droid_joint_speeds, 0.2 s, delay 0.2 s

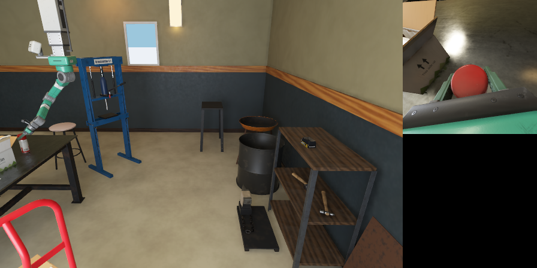R joints 23 54 -130 105 -17 -67 -80, 365 314 150, 71 38 -60, 47 -88 -1, 64. Torso joints 397. Base. Camera -1316 2316 954, 0 -93 -36, -100 0 0

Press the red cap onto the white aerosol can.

[0.00, 0.00, 0.00, -0.01, 0.00, 0.00, 0.00, 0.50, 0.002, 0.000, 0.000, 0.00]
